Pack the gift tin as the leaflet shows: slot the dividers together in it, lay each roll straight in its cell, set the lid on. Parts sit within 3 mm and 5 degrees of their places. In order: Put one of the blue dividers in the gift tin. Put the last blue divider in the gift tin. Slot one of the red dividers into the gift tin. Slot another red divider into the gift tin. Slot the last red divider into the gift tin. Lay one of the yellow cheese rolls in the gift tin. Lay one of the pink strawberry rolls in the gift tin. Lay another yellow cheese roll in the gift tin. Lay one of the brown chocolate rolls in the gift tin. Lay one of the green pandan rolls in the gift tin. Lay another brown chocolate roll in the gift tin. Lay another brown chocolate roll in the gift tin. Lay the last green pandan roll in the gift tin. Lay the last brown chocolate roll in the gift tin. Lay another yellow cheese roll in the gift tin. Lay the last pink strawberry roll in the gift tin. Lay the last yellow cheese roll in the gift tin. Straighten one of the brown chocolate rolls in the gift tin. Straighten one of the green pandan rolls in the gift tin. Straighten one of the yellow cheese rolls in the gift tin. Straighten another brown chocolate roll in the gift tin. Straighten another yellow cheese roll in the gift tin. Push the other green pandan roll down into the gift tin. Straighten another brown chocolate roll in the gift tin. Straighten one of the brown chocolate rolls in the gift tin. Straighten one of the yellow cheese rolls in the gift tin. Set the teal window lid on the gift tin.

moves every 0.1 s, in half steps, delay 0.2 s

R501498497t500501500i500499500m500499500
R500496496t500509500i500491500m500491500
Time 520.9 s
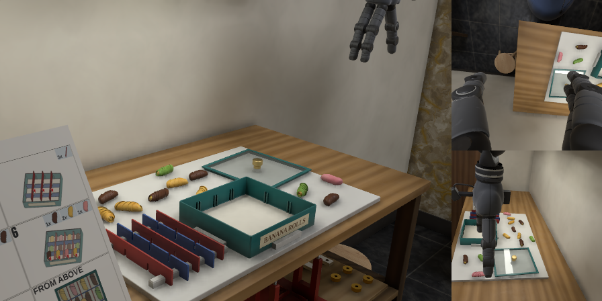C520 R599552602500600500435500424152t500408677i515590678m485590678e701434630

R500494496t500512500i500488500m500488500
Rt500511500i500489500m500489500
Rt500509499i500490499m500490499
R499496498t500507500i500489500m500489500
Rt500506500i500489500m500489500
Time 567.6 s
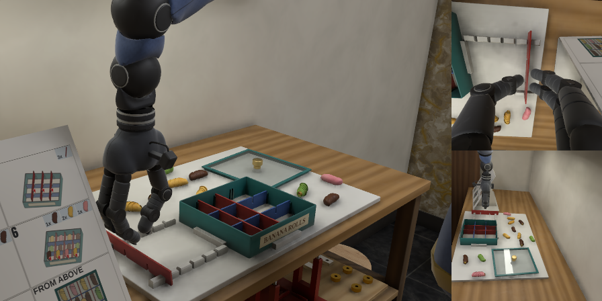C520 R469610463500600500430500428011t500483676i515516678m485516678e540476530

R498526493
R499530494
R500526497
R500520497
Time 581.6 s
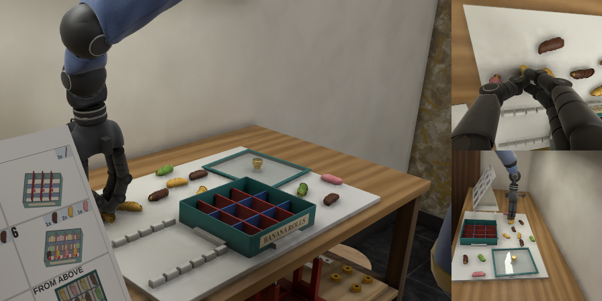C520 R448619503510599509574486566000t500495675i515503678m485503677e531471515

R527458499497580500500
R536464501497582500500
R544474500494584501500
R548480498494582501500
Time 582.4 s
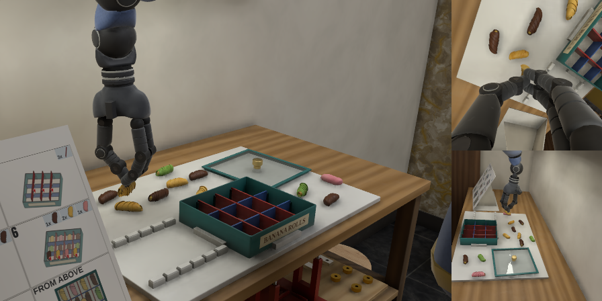C520 R460604504509599492594489467000t500495675i515503678m485503677e550476541

R554498498493582496500e574548567
R554498498491582498500e578548562
R554500498491582498500e582550560
R554498498493582496500e579546552
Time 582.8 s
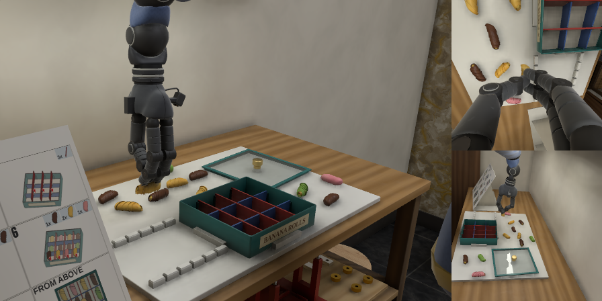C520 R471603504503599484558485420000t500495675i515503678m485503677e566484556

R552500497493582496500e577544545
R552500497491582495500e580546545
R552500497490582497500e581548541
R551502498491580495500
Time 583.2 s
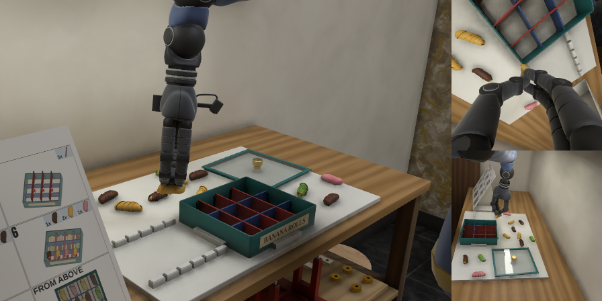C520 R482603504494598480502480402000t500495675i515503678m485503677e583493567

R548516495491572495500
R538516498493562496500e550532521
R523512498497536497500
R508502496498512499500
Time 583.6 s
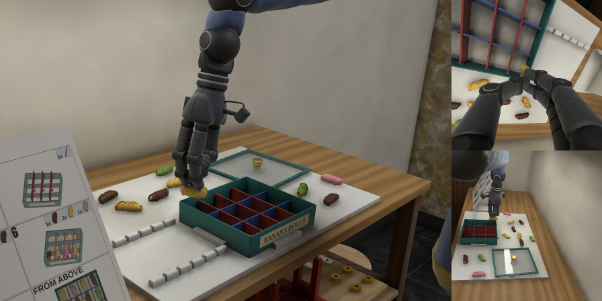C520 R492605504485597480448475418000t500495675i515503678m485503677e598502575

hold
hold
R501496498500500500500
hold
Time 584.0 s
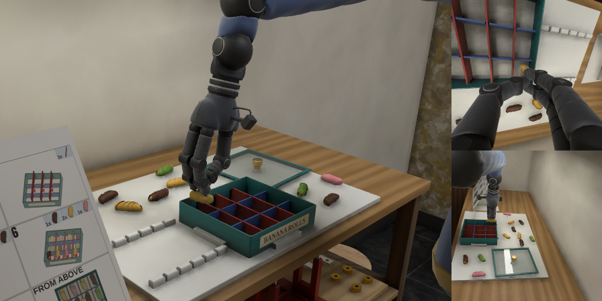C520 R495606504482597481436474428000t500495675i515503678m485503677e601503576

R500498497
hold
R500498497
R500498497
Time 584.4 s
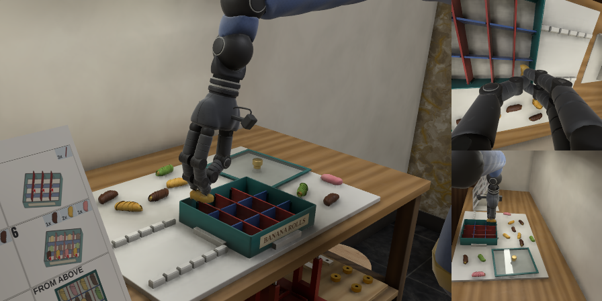C520 R495606504482597481436474428000t500495675i515503678m485503677e602503576

R501518498
R503542497
R503554497
R500548497
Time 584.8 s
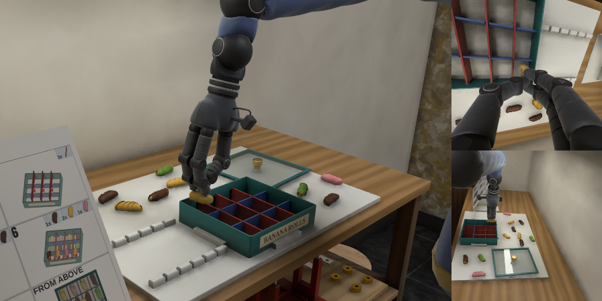C520 R495608504482597481436474428000t500495675i515503678m485503677e601504576

R501532496
hold
hold
hold
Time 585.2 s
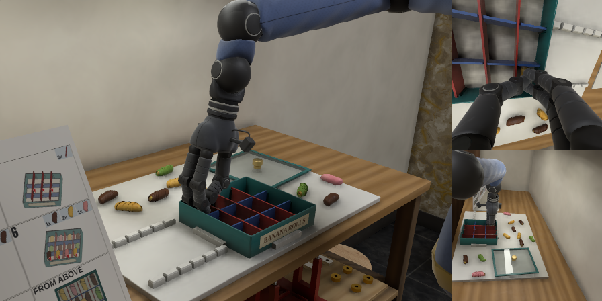C520 R495618504483597480436474428000t500496675i515503678m485503677e601511575

Rt500509496i500491496m500492497
Rt500502498i500498498m500499498
Rt500493501i500507500m500507500
Rt500489501i500510500m500510500
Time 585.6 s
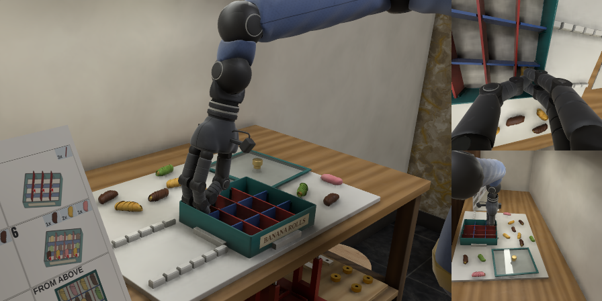C520 R496618504482597481436474428000t500496675i515503678m485503677e601511575

Rt500488502i500511500m500511501
Rt500486503i500510501m500511502
Rt500485505i500510502m500511503
Rt500484506i500510503m500512504
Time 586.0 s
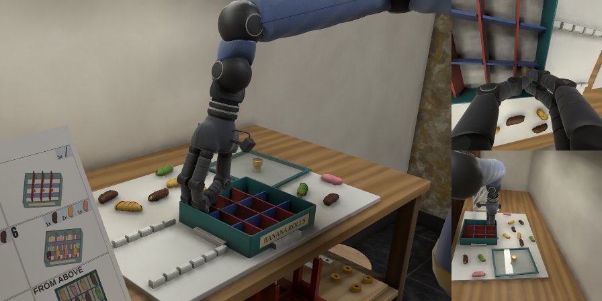C520 R496617504482596481436474428000t500494673i515508676m485507676e601511575

Rt500483506i500510503m500512504
Rt500482506i500510503m500512504
Rt500481506m500513504
Rt500480507i500510504
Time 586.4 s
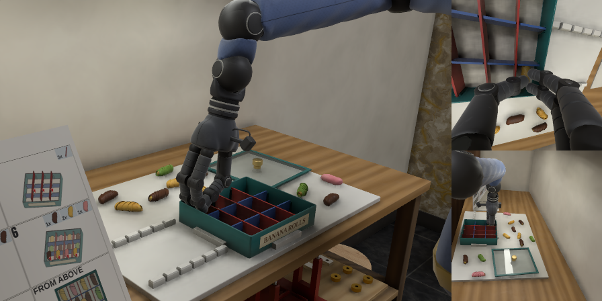C520 R496617504482596481436474428000t500492673i515511676m485510676e601511576

Rt500479507i500510504m500513505
Rt500478507i500510504m500514505
R501506498t500477507i500511504
R501500498t500477507m500514505
R501500498t500476507m500514505
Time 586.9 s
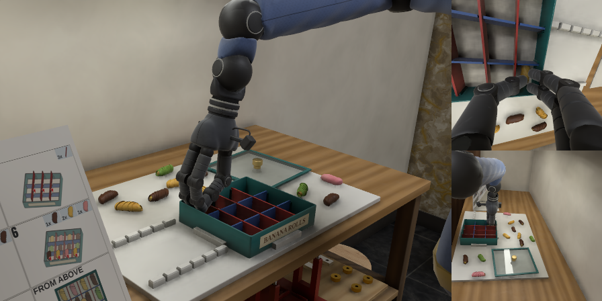C520 R495616504482596480436473428000t500490674i515512677m485511677e602511576

R503500497t500476506m500514504
R503498497t500477506i500509503m500514504
R503496497t500474505i500512503m500517503
R503488500
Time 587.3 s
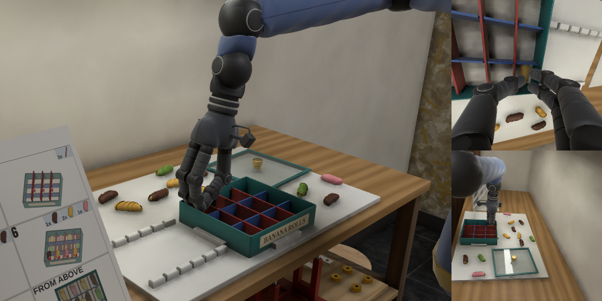C520 R495615504482596480436473428005t500486676i515514678m485513678e601510576

R503482500t500476504i500511502m500516503
R501476498t500481503e497480500
R501468498t500487502i500501499m500498499
R500472497t500511498i500493498m500490497
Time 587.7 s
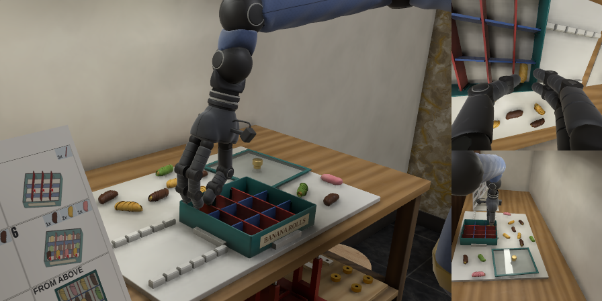C520 R495612504482596481436474428028t500474678i515523680m485525680e602508576

Rt500519497i500491498m500488497
Rt500518496
Rt500511497i500496499m500495499
R495498496
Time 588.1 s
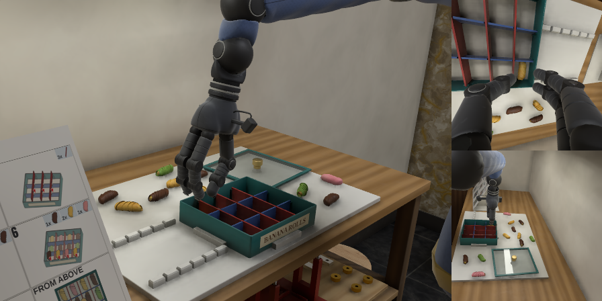C520 R496608504482597481436474428027t500471679i515521679m485521679e602505576

R478496492501504498500
R453494485503508497500
R424494476504512495500
R403494469504514495500
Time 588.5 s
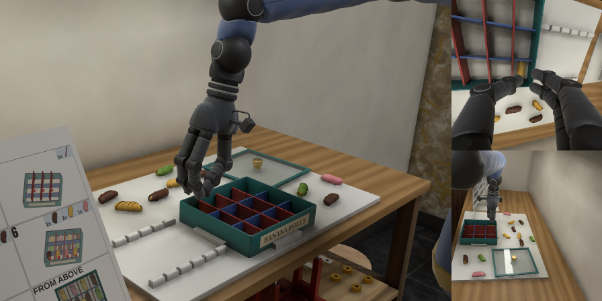C520 R494608504483597481435474429013t500482676i515517678m485517678e600505575

R392496467504516495500e388494446
R389496468507516495500e386490437
R389496468507516495500e388486431
R389496465505518497500
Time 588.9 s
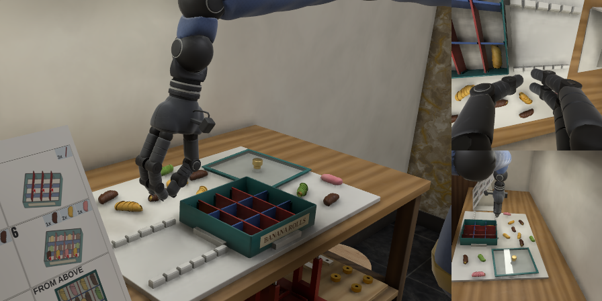C520 R475607498485598484427478435012t500482676i515517678m485517678e580504566

R392500468507518498500e397466420
R398502470507516498500e404468418
R417504478507512498500
R444516483504508498500
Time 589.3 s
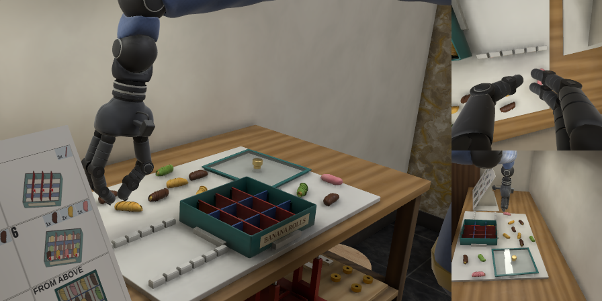C520 R452608492488599489419484444012t500482676i515517678m485517678e557500551

R472506493
hold
R501498498
hold
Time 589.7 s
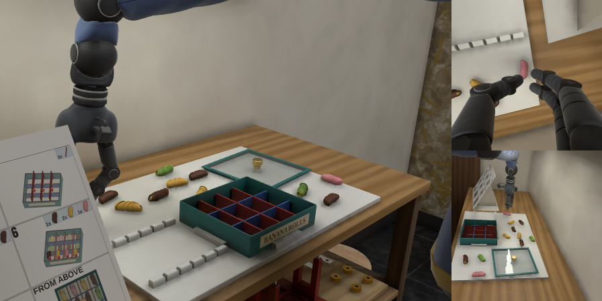C520 R439610489489599492415487448012t500482676i515517678m485517678e545498539

R500502497t500503500i500497500m500497500
R501520496t500502499i500497499m500498499
R502540494t500502500i500497500m500497500
R502548494t500503499i500497499m500497499
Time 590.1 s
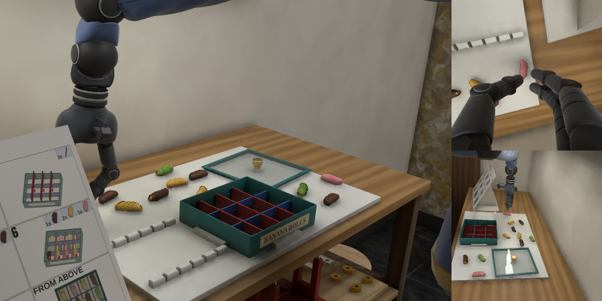C520 R439610489488599493416486448011t500482676i515517678m485516678e545499540

R501540496502498501500t500507498i500494498m500494498
R500522497t500501500i500499500m500499500
R500508497t500503499i500497499m500497499
Rt500496502i500503501m500503501
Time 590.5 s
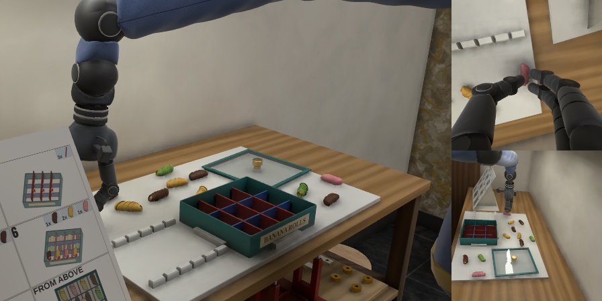C520 R440619488488599493416486448004t500486675i515513677m485512677e545504539

R501498498t500500502i500498501m500499501
Rt500501502i500497501m500498501
Rt500503501m500497501
Rt500505500i500495500m500496500
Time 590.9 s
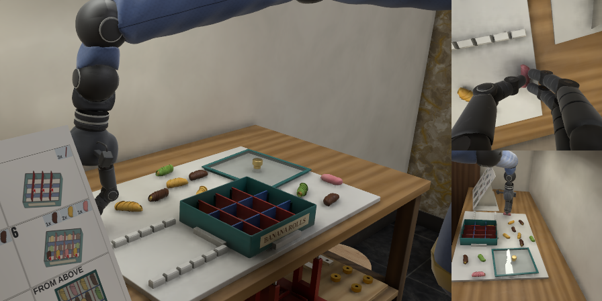C520 R440620488488599493416486447003t500487676i515512678m485512677e545505539

Rt500505500i500495500m500495500
Rt500506500i500494500m500495500
Rm500495500
Rt500505498i500495498m500497499
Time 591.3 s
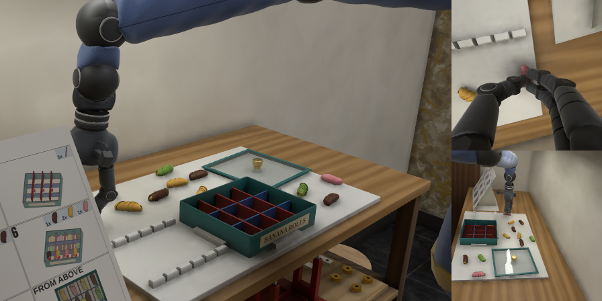C520 R440620488488599493416486447000t500490677i515508679m485508678e545505539

Rt500511495i500491496m500493497
Rt500516492i500487494m500489495
Rt500515493m500489495
Ri500489495
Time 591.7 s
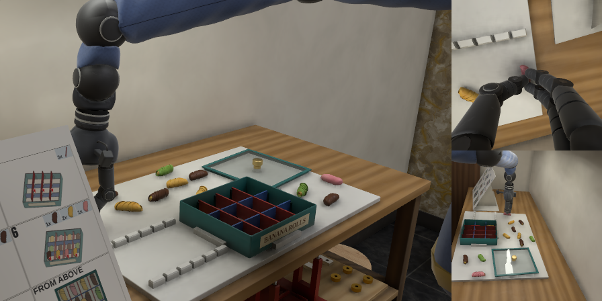C520 R440620488488599493416486447000t500493677i515505678m485505678e545505539

hold
hold
hold
hold
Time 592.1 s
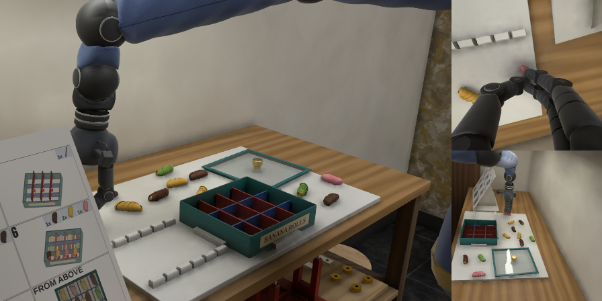C520 R440620488488599493416486447000t500496676i515503678m485504678e545505539

R500472497
R507442501500498500500
R534422510500492500500e528448526
R567422522501488498500e547446544
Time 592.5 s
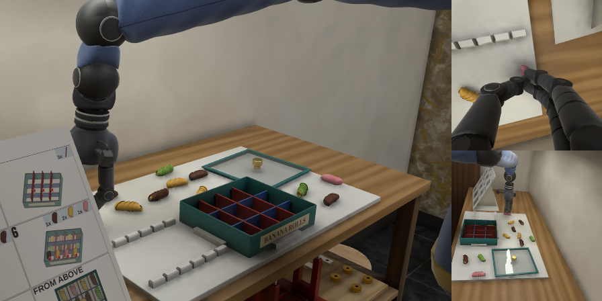C520 R440618488488599493416486447000t500496676i515503678m485504678e545504539

R596444535500488497500e570460563
R612468541500488497500e578440562
R623496542501486496500e584456562
R620496543501486496500e590470561
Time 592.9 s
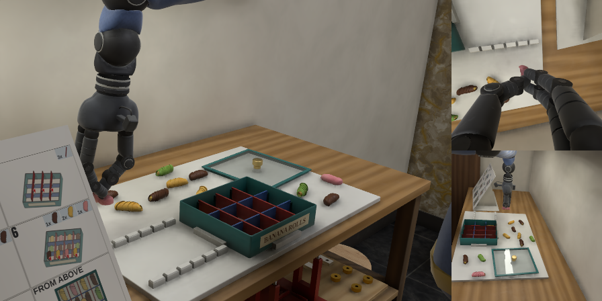C520 R451603493488599493420486442000t500496676i515503678m485504678e555493549

R620498543500486497500e595486561
R623502542501486496500e599492559
R622500544501486496500e602496556
R613502539499488494500e597498549
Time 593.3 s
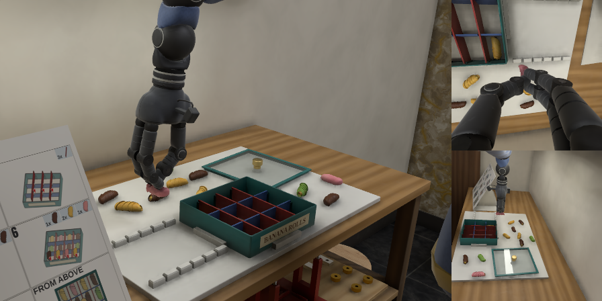C520 R476603502490599493426488434000t500496676i515503678m485504678e574485562

R591514531498490496500e573510534
R562520520500494497500e549512522
R531514510e521512509
hold
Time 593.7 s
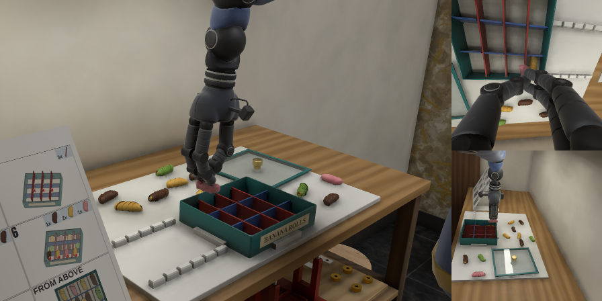C520 R499604511492599492432488428000t500496676i515503678m485504678e594485572

hold
R501498496501498498500
hold
hold
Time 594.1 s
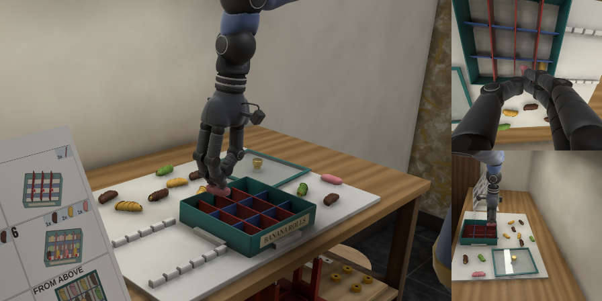C520 R503606512493599492432489427000t500496676i515503678m485504678e597486573

hold
hold
hold
hold
